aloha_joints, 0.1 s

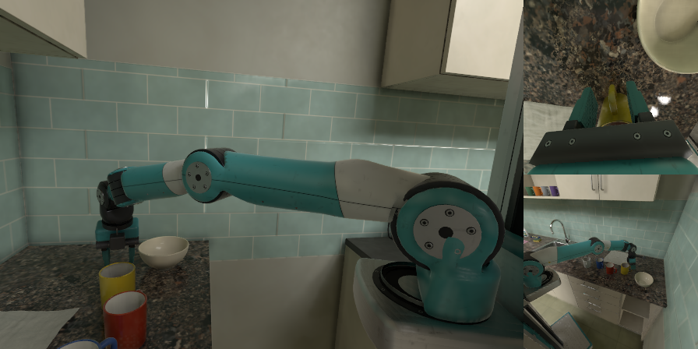R joints 17 81 31 14 57 -153, 869 -340 89, 12 -18 -98, -84 -55 0, 46. Torso joints 849. Camera 411 267 440, 14 -98 -16, -99 -15 5
[0.295, 1.418, 0.544, 0.250, 0.997, -2.671, 0.49, 0.849]

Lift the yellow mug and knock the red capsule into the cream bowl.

[0.291, 1.451, 0.534, 0.249, 0.968, -2.661, 0.49, 0.849]
